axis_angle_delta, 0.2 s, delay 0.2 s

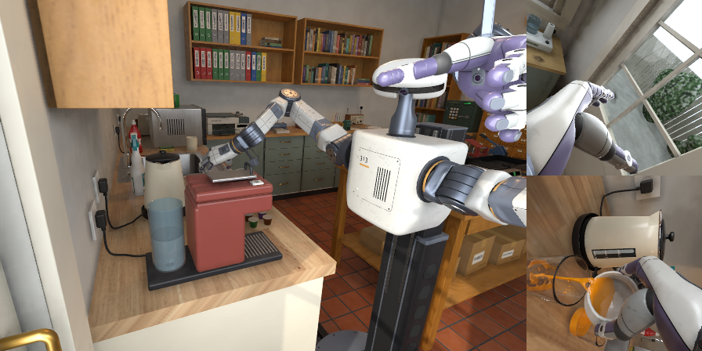R 497 -443 147, 1 -64 -77, 100 2 0, 81, tips 15 2 125, 21 100 126, 4 96 126, -12 94 122, -27 94 108. L 519 411 486, 96 -12 -25, -11 -99 4, 96, tips 15 12 123, 21 -106 124, 4 -106 125, -13 -107 122, -28 -104 102. Base. Camera 770 593 478, -40 -86 -31, -91 41 3

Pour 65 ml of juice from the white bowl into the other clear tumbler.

right position: 0.0 0.2 0.2; rotation: -1.00 -0.04 0.00 9.5; gripper: 6.6; thumb: 0.1 4.3 -0.7; index: -0.1 -1.1 0.2; middle: 0.0 -1.5 0.0; ring: 0.0 0.0 0.0; little: 0.0 0.1 -0.1
left position: 0.0 0.0 0.0
base: 0.0 0.0 0.0
